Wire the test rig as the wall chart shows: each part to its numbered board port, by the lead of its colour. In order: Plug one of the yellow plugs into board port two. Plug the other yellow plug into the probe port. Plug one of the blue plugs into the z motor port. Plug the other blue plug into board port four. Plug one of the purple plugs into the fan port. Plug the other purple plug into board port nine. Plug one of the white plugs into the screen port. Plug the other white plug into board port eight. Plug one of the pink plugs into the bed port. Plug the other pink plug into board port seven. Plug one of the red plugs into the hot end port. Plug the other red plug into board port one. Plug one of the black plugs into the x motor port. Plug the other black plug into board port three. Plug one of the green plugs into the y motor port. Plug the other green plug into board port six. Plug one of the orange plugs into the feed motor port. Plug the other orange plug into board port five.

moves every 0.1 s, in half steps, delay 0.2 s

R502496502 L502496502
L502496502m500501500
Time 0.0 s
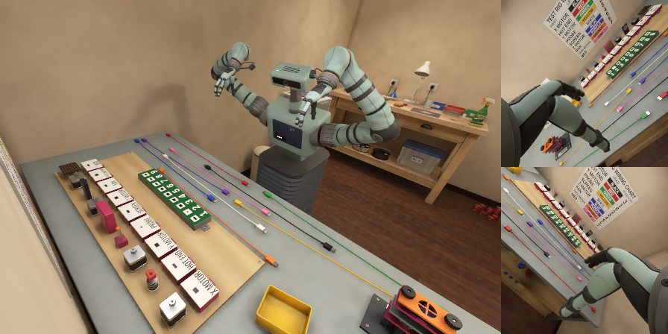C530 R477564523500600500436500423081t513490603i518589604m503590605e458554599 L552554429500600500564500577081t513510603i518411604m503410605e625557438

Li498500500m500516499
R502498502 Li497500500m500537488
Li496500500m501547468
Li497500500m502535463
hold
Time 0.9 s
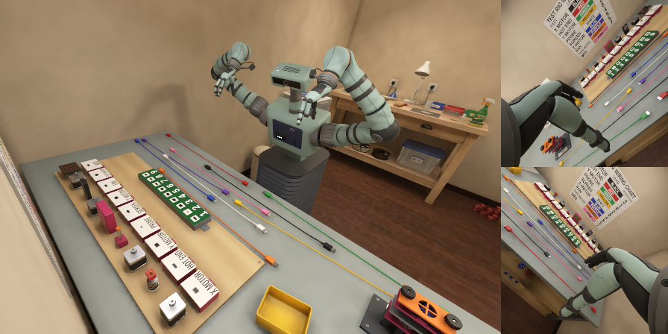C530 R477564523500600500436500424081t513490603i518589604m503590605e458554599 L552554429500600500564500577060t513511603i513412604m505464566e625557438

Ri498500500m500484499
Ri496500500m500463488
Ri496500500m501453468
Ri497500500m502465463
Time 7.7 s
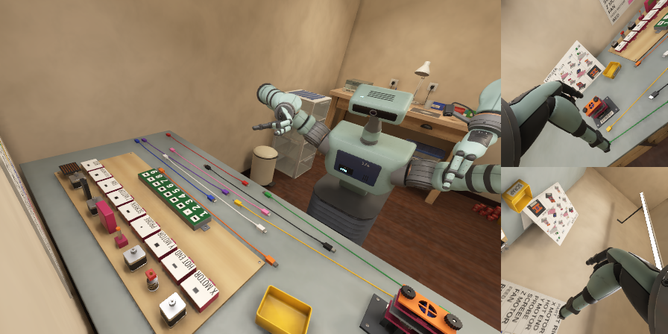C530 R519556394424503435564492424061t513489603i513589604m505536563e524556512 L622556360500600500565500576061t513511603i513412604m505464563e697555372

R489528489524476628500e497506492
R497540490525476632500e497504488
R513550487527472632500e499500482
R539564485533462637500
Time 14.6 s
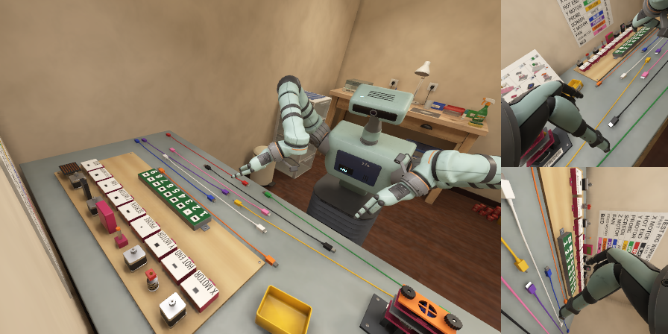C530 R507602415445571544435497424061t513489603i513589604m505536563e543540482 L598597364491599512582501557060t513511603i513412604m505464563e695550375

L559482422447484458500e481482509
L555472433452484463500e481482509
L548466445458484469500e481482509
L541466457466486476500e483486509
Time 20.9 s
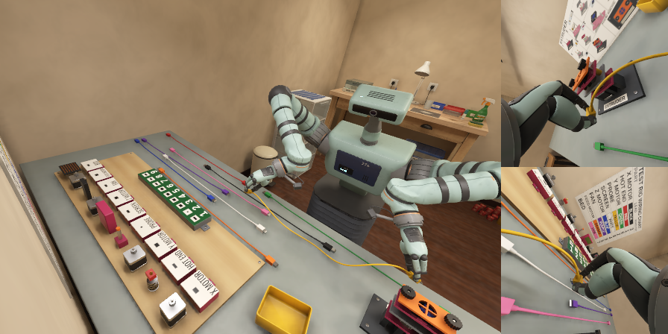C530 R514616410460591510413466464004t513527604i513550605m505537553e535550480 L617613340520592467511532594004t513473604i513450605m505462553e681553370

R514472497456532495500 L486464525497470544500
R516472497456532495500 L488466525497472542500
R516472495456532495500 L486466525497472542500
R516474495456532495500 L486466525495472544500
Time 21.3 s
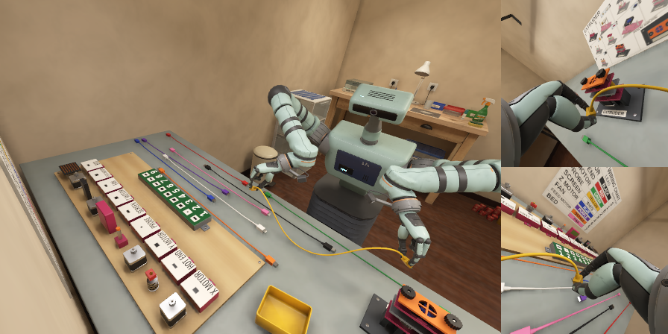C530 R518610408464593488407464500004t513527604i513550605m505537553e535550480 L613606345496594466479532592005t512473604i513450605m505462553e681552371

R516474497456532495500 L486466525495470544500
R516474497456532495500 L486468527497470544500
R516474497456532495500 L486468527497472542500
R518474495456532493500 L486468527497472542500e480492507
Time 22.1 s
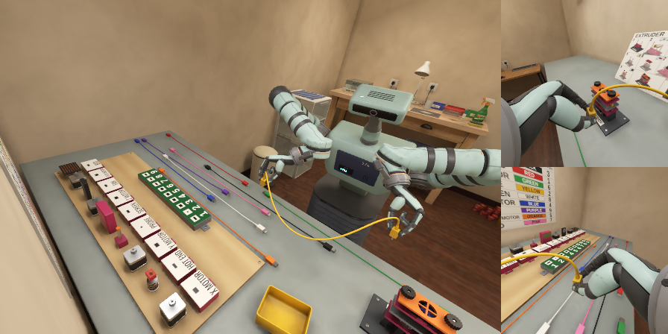C530 R525599404457574449420494560004t513527604i513550605m505537553e537549478 L605592355457575450428505569005t512473604i513450605m505462553e675547374

R502494500 L500494504
hold
hold
hold
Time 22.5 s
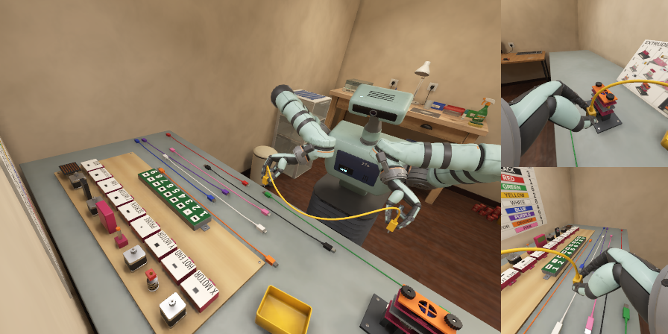C530 R525598404454571446424500565004t513527604i513550605m505537553e537549477 L604590356454571447424500566005t512473604i513450605m505462553e674547375

hold
hold
hold
B502498500
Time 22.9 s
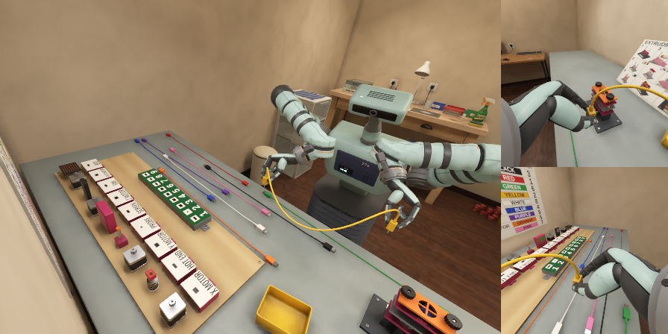C530 R525598404454571446424500565004t513527604i513550605m505537553e537549477 L604590356454571447425500566005t512473604i513450605m505462553e674547375

B507493500
B514486500
B521478500
B527471499
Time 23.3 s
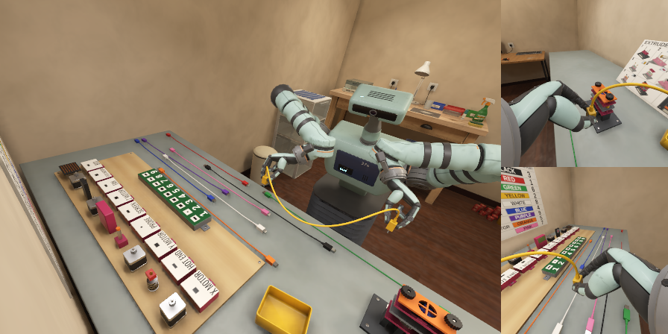C530 R524597404454570446424500565004t513527604i513550605m505537553e533549477 L602590356453571447425500566005t512473604i513450605m505462553e670547374

B533465499
B538461499
B542457499
B544454499
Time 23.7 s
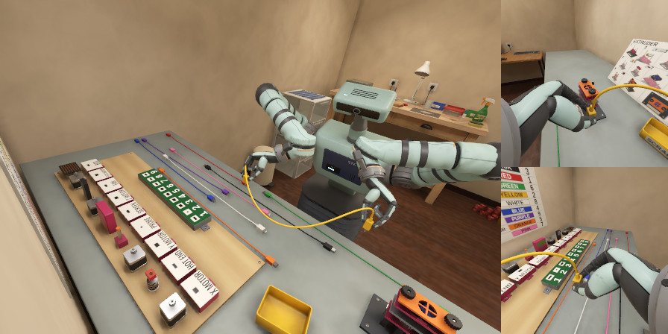C530 R503598403454571446424500565004t513527604i513550605m505537553e512549476 L582591355454571447425500566005t512473604i513450605m505462553e649547373

B545452499
B545452499
B544454499
B542457499
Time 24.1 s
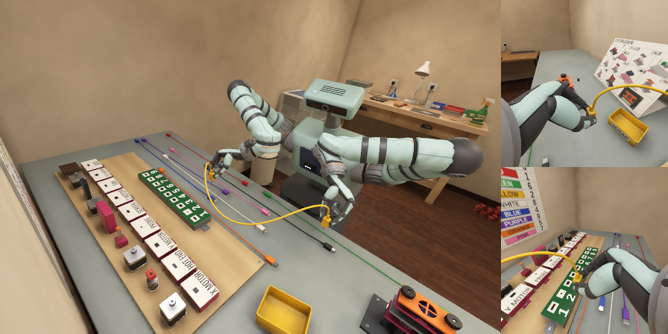C530 R475598401454571447424500565004t513527604i513550605m505537553e483549475 L553591353453571447425500566005t512473604i513450605m505462553e620547371

B539460499
B534465499
B528471499
B522477500
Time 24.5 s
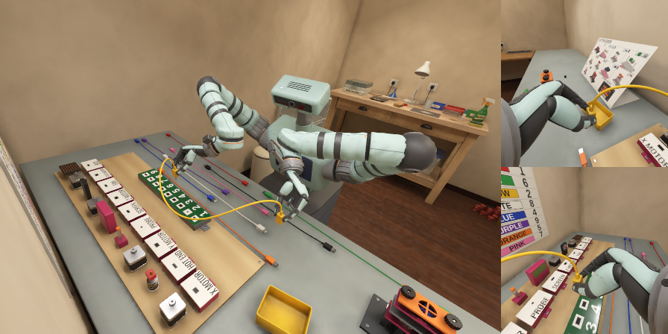C530 R448598400454571447425500566004t513527604i513550605m505537553e459549474 L526591352454571447425500566005t512473604i513450605m505462553e595547370

L508496501500500502500 B516484500
B508491500
hold
hold
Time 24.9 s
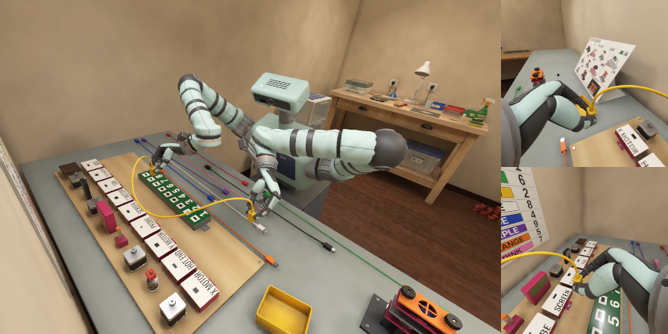C530 R435598400454571447425500566004t513527604i513550605m505537553e448549473 L512591352453571447425500566005t512473604i513450605m505462553e584547369

hold
hold
hold
hold
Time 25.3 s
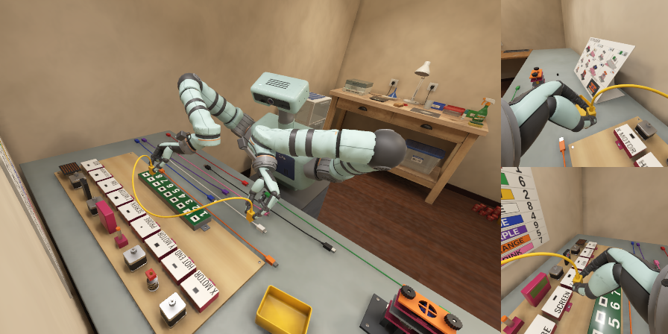C530 R436598400453571447425500566004t513527604i513550605m505537553e448549473 L514590352453571447425500566005t512473604i513450605m505462553e584547369

hold
hold
hold
hold
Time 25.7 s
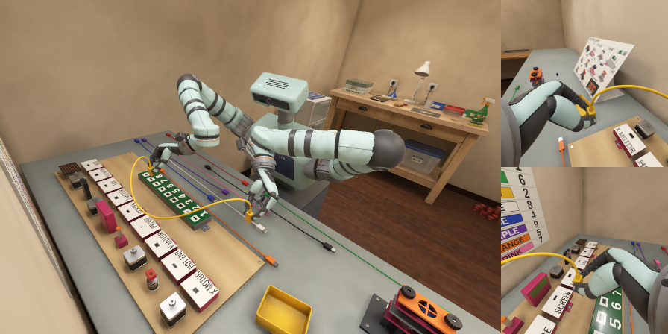C530 R435598400454571447425500566004t513527604i513550605m505537553e448549473 L513591352453571447425500566005t512473604i513450605m505462553e584547369

hold
R505506480 L510504495
R509516456500502500500 L521512485
R515528429500504500500 L532520474
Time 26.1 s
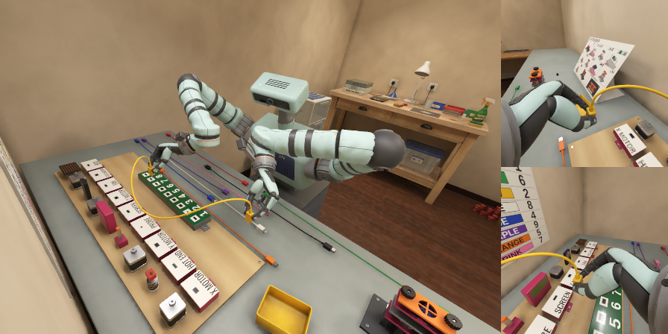C530 R436599398454571447425500566004t513527604i513550605m505537553e449549471 L514591351453571447425500566005t512473604i513450605m505462553e585547369

R518534409498504500500e544536409 L540526465
R514540411498502502500 L545530463
R509542424498502502500 L542526469
R497544448 L529518480
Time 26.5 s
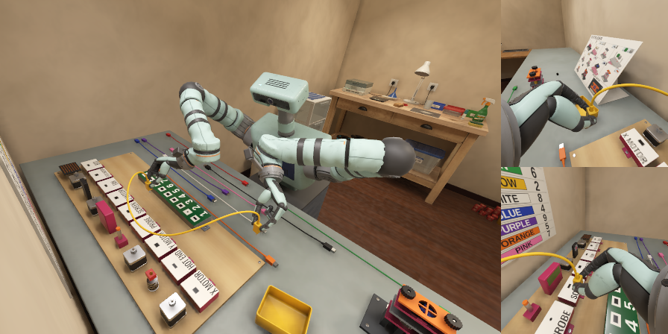C530 R438606382452571448427500568004t513527604i513550605m505537553e457556454 L521596345453571447425500566005t512473604i513450605m505462553e594552366

R488542471 L517508489
R487530487e505526480 L506502498
R492516495e507512488 L502498502
R498504500e505508492
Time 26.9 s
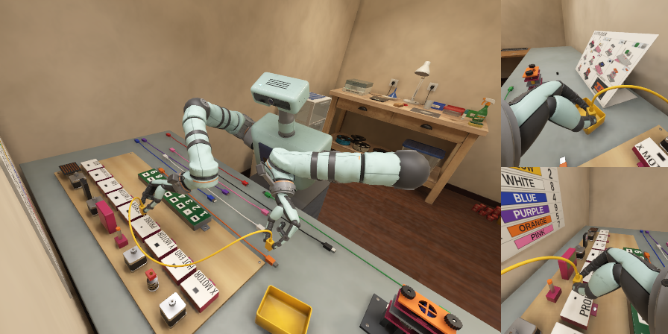C530 R438616371451570449427500569004t513527604i513550605m505537553e461565446 L527601340453571447425499566005t512473604i513450605m505462553e599555364

hold
hold
hold
hold
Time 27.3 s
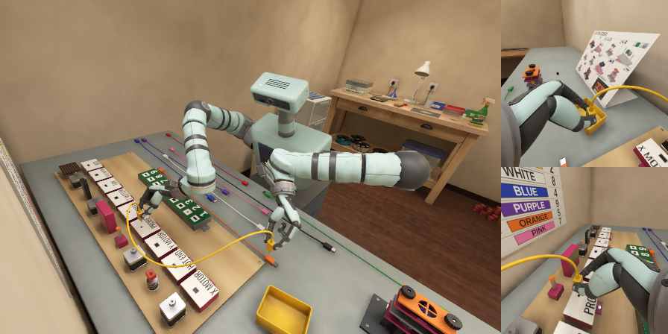C530 R437617371451570448427500568004t513527604i513550605m505537553e461565446 L527601340453571447425500566005t512473604i513450605m505462553e599555364

hold
hold
hold
hold
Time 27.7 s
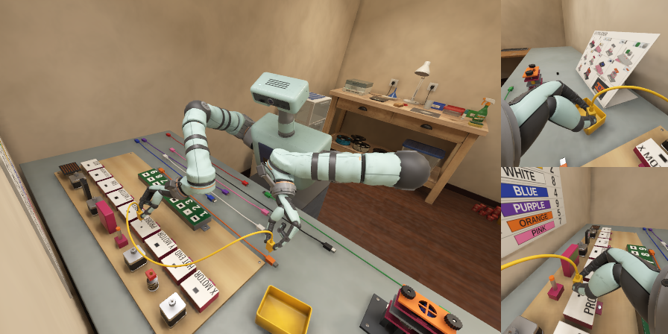C530 R437617371451570448427500568004t513527604i513550605m505537553e461565446 L527601340453571447425500566005t512473604i513450605m505462553e599555364

R500502504
R498508504498500500500
R496512504
R496514504
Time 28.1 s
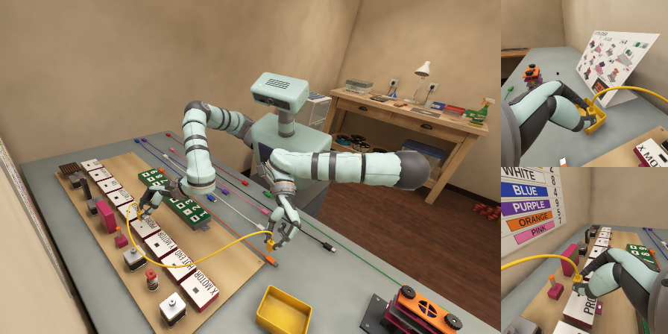C530 R437618371451570448427500568004t513527604i513550605m505537553e461565446 L527601340453571447425500566005t512473604i513450605m505462553e599555364

R498514502 Lt503486495
R500510502
R500508504
R500508504500498500500
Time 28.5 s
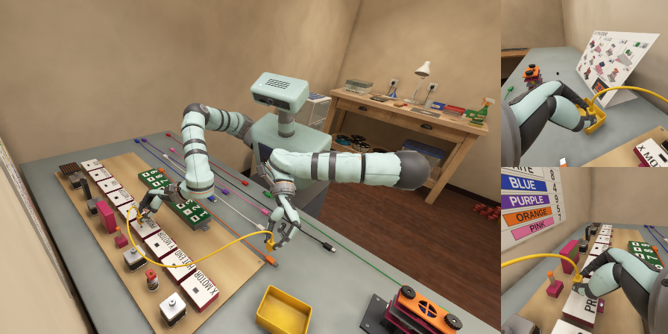C530 R436622371451570448427501568004t513527604i513550605m505537553e460567445 L527601340453571447425500566004t513473604i513450605m505462553e599555364

R500506502
R500504502
hold
hold
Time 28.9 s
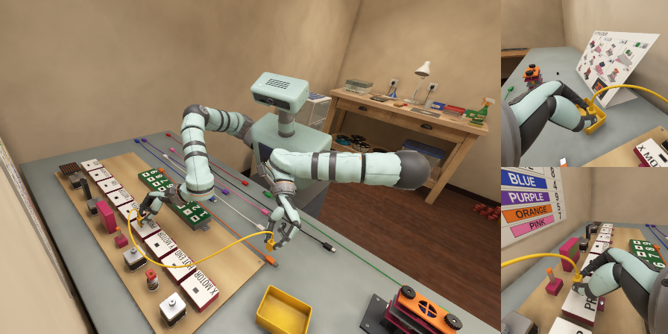C530 R436623371452570447427500568004t513527604i513550605m505537553e460568445 L527601340453571447425500566004t514473604i513450605m505462553e599555364

R498498502513500489500t502518494i503483493m500501500
R498496502523500480500t503527488i505474487
R498496500526500476500t504530485i506471484
R498496500526498476500t504531485i507470483
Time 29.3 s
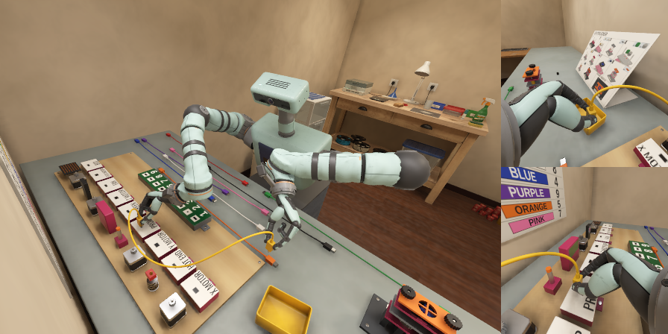C530 R436624371457578454427500568004t514527604i513550605m505538553e461568444 L527601340453571447425500566004t514473604i513450605m505462553e599555364

R498498500526498476500t503530485
R498500500526500478500 Lt501486496
R500510502515500485500
R502520502
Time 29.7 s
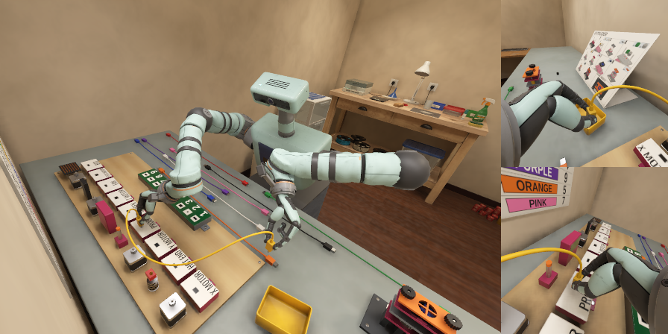C530 R436624370472591471426499568003t516528604i513550605m505538553e465571441 L527601340453571447425500566004t514473604i513450605m505462553e599555364

R500526502
R500532502
R498526500
hold
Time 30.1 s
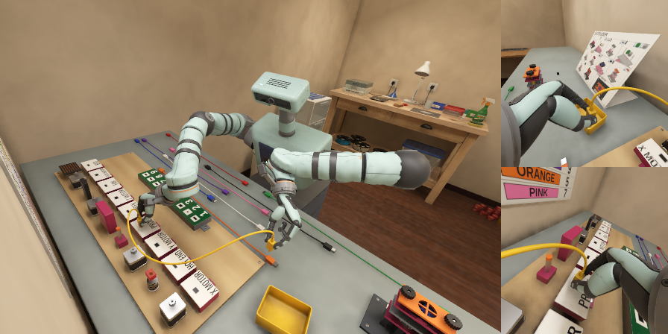C530 R436628370474592472426499568003t518528604i513550605m505538553e465574440 L527601340453571447425500566005t514473604i513450605m505462553e599555364

R500502502
R500492504
R500492504
R500492504
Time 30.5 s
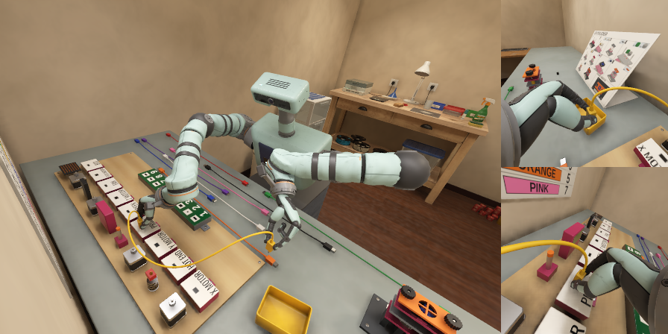C530 R436628370474593473426499567003t517528604i513550605m505538553e465573440 L527601340453571447425500566005t514473604i513450605m505462553e599556364

Lt500486495i503515494
hold
hold
hold
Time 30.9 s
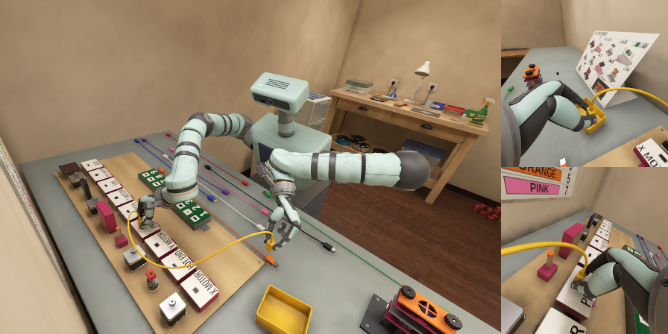C530 R436628370474593473426499567003t517528604i513550605m505538553e465573440 L527601340453571447425500566005t513473604i514450605m505462553e599555364

hold
hold
hold
Lt503486495
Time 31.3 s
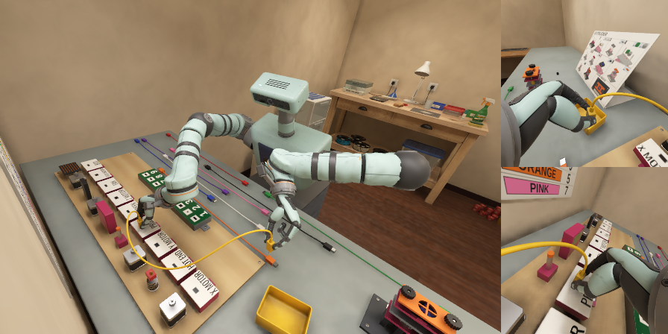C530 R436628370474593473426499568003t516528604i513550605m505538553e465573440 L527601340453571447425500566004t512473604i515450605m505462553e599555364

Rt500527488i505474487m500500499
R500496504t500521492i504480491
Rt499516494i503484494
R502494506t499513496i502487496
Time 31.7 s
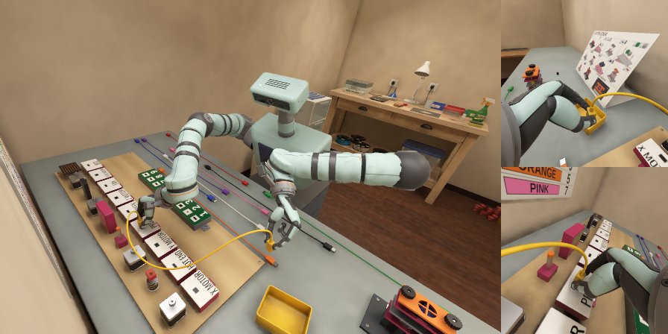C530 R436628370474593472426499568004t516528604i513550605m505538553e465573440 L527601340453571447425500566005t512473604i515450605m505462553e599555364

R502490504t499511497i502490497
R500488504t499509497i501491497 Lt504486496
R502488506t500509497i501492497
R502488506500500500500t501508498
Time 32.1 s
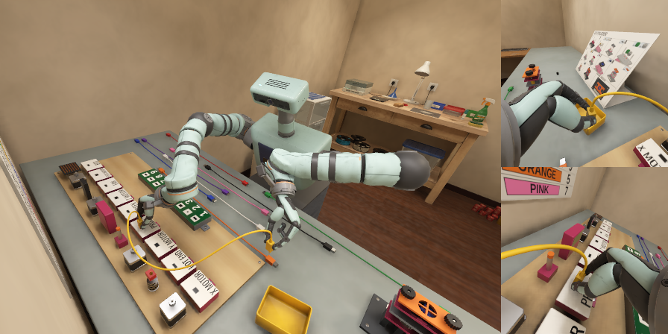C530 R436627370474593472426500567005t514527605i513550606m505538552e465573440 L526601340453571447425500566005t512473604i515450605m505462553e599555364

Rt502508498i501493498m500500501
Rt502507498i501494498
hold
Rt501505499i500496499
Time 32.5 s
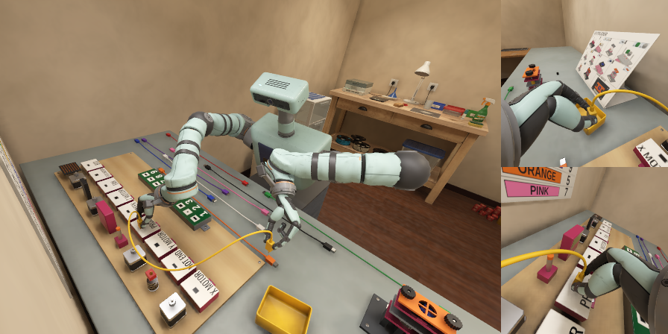C530 R436627370474593473426499567005t515526605i513551605m506538553e465572440 L527601340453571447425500566005t514474604i515451605m505462553e599555364

Rt500501500i500499500
Rt500499500i500501500
Rt500499500i500501500
Rt500498500i500502500
Rt500497500i500503500m500500499
Rt500494500i500507500m500500502 L500496502
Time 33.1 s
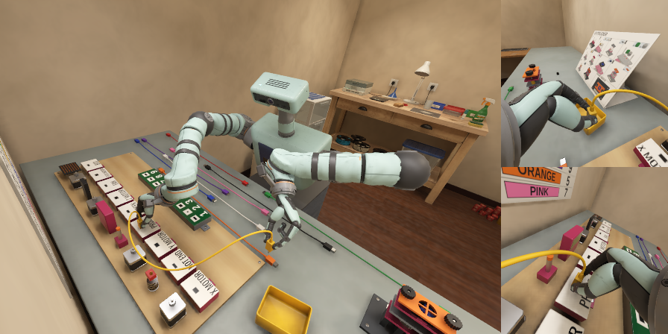C530 R436626370474593473426499567008t514524605i513553606m506538553e465572440 L527601340453571447425500566005t514474604i515451605m505462553e599555364

Rt499494500i500507500m500498503
Rt499496500m500498506
Rm500499506
Rm500500505
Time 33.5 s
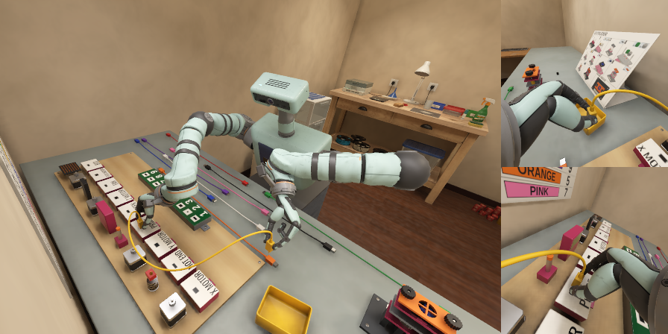C530 R436626370474593473426499567017t514518605i513560606m506536556e465572440 L527601340453571447425500566005t514474604i515451605m505462553e599555364

Rm500501504
hold
hold
R502496504
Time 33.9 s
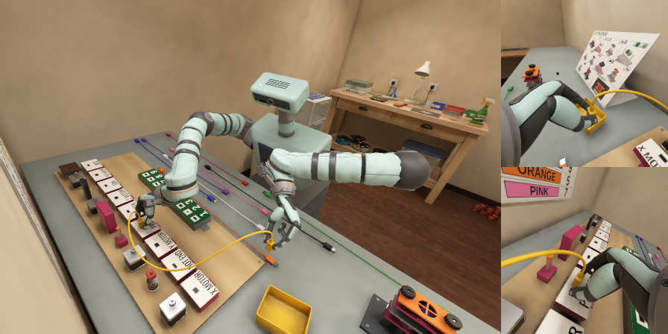C530 R436626370474593473426499567018t513518605i513561606m506536562e465572440 L527601340453571447425500566005t514474604i515451605m505462553e599555364

R504494506
R509486513 L498496504
R518470523 L493496510
R522458536502498500500 L482498523
R509454551508492501500 L459502547500498500500e433480508
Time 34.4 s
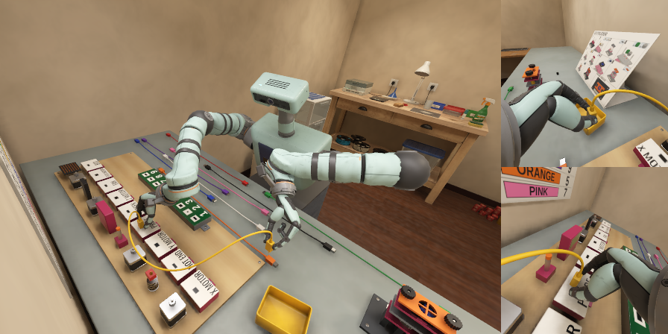C530 R438625372474593473426499567018t513518605i513561606m506537562e464568442 L526601340453571447425500566005t514474604i515451605m505462553e598555364

R487456567514484501500 L435506568e399472517
R460462584522472503500 L418506583500498500500e382470528
R444464594528464504500 L414508586500496502500e375478540
R439466600532464504500 L416510589
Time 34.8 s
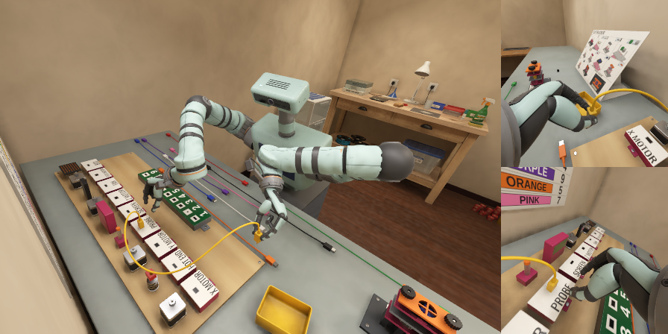C530 R437615384475594477420493560018t513518605i513561606m506537562e457556454 L515602351454571447424500565005t514474604i515451605m505462553e579549368

R439466600532464506500 L418508587500498502500
R439464598532462506500e464474596 L418508585
R439464598532462504500e465482600 L418510587502498500500e399508569
R439466598532464504500e465496604 L418508587502498500500
